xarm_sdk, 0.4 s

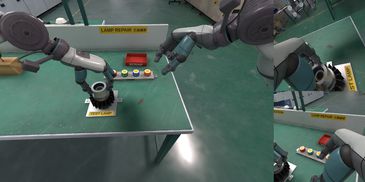R 593 -132 179, -8 58 -81, 99 13 -1, 31, tips 22 23 153, 22 94 155, 8 54 93. L 587 107 87, -1 0 -100, -27 96 0, 49, tips 20 -22 153, 30 -93 154, 5 -91 154. Camera 257 -7 422, 66 -7 -75, -10 -99 0
right.set_servo_cartesian([593.1, -132.3, 179.5, -179.6, -36.1, 97.1])
right.set_gripper_position(222)
right.move_thumb(21.6, 22.7, 153.2)
right.move_index(21.8, 93.9, 154.7)
right.move_middle(8.5, 54.5, 92.6)
left.set_servo_cartesian([587.1, 107.5, 87.5, 179.8, -0.6, -164.1])
left.set_gripper_position(350)
left.move_thumb(20.4, -22.4, 153.0)
left.move_index(30.4, -92.7, 154.4)
left.move_middle(5.3, -90.9, 153.8)

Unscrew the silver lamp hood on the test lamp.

right.set_servo_cartesian([593.1, -132.8, 179.4, -179.6, -36.1, 97.1])
right.set_gripper_position(227)
right.move_thumb(21.6, 22.9, 153.0)
right.move_index(21.8, 94.0, 154.7)
right.move_middle(8.4, 54.5, 92.5)
left.set_servo_cartesian([585.7, 105.7, 88.7, 179.8, 0.0, -142.3])
left.set_gripper_position(242)
left.move_thumb(24.4, -52.5, 146.0)
left.move_index(29.4, -72.9, 150.4)
left.move_middle(5.7, -84.3, 152.1)
